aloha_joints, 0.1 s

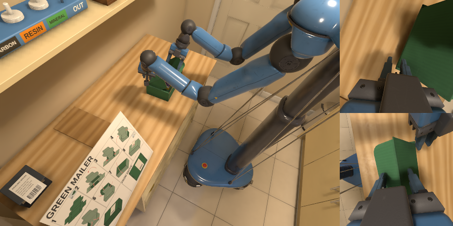R joints -26 25 94 17 -105 -68, 533 78 176, 9 36 -93, 97 16 16, 61. L joints 5 24 86 21 -95 -69, 631 181 126, 26 -33 -91, -92 -37 -13, 25. Torso joints 785. Base. Camera 170 815 889, 24 -52 -82, -85 -52 9
[0.080, 0.426, 1.496, 0.360, -1.663, -1.213, 0.27, -0.458, 0.443, 1.649, 0.296, -1.830, -1.190, 0.64, 0.785, 0.000, 0.000, 0.000]

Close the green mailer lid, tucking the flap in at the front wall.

[-0.008, 0.590, 1.210, 0.351, -1.646, -1.268, 0.27, -0.455, 0.440, 1.649, 0.295, -1.823, -1.195, 0.64, 0.785, 0.000, 0.000, 0.000]
